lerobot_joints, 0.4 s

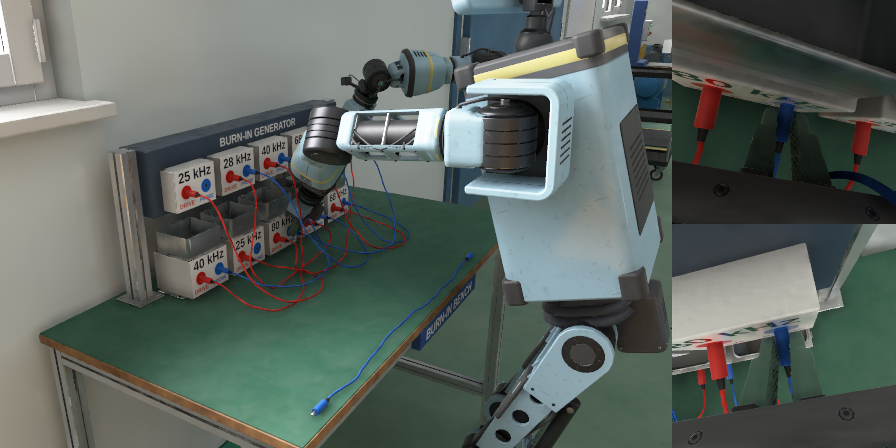R joints 115 44 -98 85 -106 65 -134, 658 -284 249, 51 0 -86, 0 -100 0, 12. L joints 104 4 -121 65 -110 40 -98, 638 -2 52, 49 -16 -86, 0 -98 19, 13. Torso joints 472. Base. Camera -229 1217 624, 49 -80 -35, -85 -52 0
{"right_j1.pos": 114.6, "right_j2.pos": 43.7, "right_j3.pos": -98.0, "right_j4.pos": 84.7, "right_j5.pos": -106.4, "right_j6.pos": 64.6, "right_j7.pos": -133.8, "right_grip.pos": 11, "left_j1.pos": 104.5, "left_j2.pos": 3.7, "left_j3.pos": -121.2, "left_j4.pos": 64.5, "left_j5.pos": -109.5, "left_j6.pos": 40.0, "left_j7.pos": -98.3, "left_grip.pos": 12, "t1.pos": 472.3, "forward.pos": 0.0, "left.pos": 0.0, "turn_left.pos": 0.0}

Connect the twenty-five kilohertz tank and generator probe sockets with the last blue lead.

{"right_j1.pos": 114.6, "right_j2.pos": 43.9, "right_j3.pos": -98.0, "right_j4.pos": 85.1, "right_j5.pos": -106.3, "right_j6.pos": 64.8, "right_j7.pos": -133.7, "right_grip.pos": 24, "left_j1.pos": 104.6, "left_j2.pos": 3.8, "left_j3.pos": -121.2, "left_j4.pos": 64.9, "left_j5.pos": -109.7, "left_j6.pos": 40.2, "left_j7.pos": -98.0, "left_grip.pos": 24, "t1.pos": 472.3, "forward.pos": -0.2, "left.pos": 0.0, "turn_left.pos": 0.0}
